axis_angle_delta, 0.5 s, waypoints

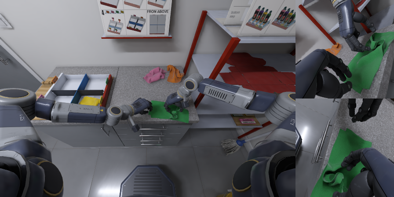R 463 -167 61, -10 -33 -94, 29 89 -34, 56, tips 15 11 125, 24 82 126, 6 82 125, -10 40 66, -21 39 60. L 453 -2 72, 27 -30 -91, -61 68 -41, 5, tips 15 -37 124, 24 -57 125, 6 -57 125, -10 -40 66, -21 -39 59. Base. Head 0 52. Camera 109 0 633, 61 0 -79, 0 -100 0

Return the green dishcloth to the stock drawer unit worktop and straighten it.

right position: 0.0 0.0 0.0; thumb: 0.0 0.0 0.0; index: 0.0 0.0 0.0; middle: 0.0 0.0 0.0; ring: 0.0 0.0 0.0; little: 0.1 0.0 0.0
left position: -0.5 -2.2 -2.0; rotation: -0.01 0.05 1.00 3.9; gripper: 0.5; thumb: 0.0 0.0 0.0; index: 0.0 0.0 0.0; middle: 0.0 -0.1 0.1; ring: 0.1 0.0 0.1; little: 0.0 0.0 0.1
base: 0.0 0.0 0.0
